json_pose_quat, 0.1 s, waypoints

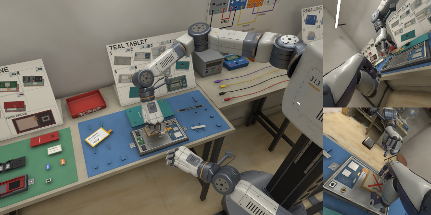R 549 -300 55, 0 0 -100, 0 100 0, 34, tips 16 13 110, 16 79 109, 6 45 63, -10 43 57, -22 42 51. L 549 -147 53, 35 -54 -76, -41 65 -65, 0, tips 21 -44 80, 17 -48 125, 6 -43 74, -10 -41 66, -22 -39 60. Base. Camera 765 274 772, -28 -67 -69, -92 38 0
{"right": {"position": [0.549, -0.300, 0.055], "rotation": [0.001, 0.002, 1.000, 0.000], "gripper": 0.034, "thumb": [0.016, 0.013, 0.110], "index": [0.016, 0.079, 0.109], "middle": [0.006, 0.045, 0.063], "ring": [-0.010, 0.043, 0.057], "little": [-0.022, 0.042, 0.051]}, "left": {"position": [0.549, -0.147, 0.053], "rotation": [0.097, -0.260, 0.902, -0.330], "gripper": 0.000, "thumb": [0.021, -0.044, 0.080], "index": [0.017, -0.048, 0.125], "middle": [0.006, -0.043, 0.074], "ring": [-0.010, -0.041, 0.066], "little": [-0.022, -0.039, 0.060]}, "base": [0.000, 0.000, 0.000]}

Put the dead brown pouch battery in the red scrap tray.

{"right": {"position": [0.548, -0.299, 0.056], "rotation": [0.000, 0.007, 1.000, -0.001], "gripper": 0.018, "thumb": [0.015, 0.018, 0.108], "index": [0.016, 0.073, 0.108], "ring": [-0.010, 0.042, 0.057], "little": [-0.021, 0.042, 0.051]}, "left": {"position": [0.548, -0.147, 0.053], "rotation": [0.094, -0.261, 0.903, -0.327], "ring": [-0.010, -0.040, 0.066]}, "base": [0.000, 0.000, -0.001]}
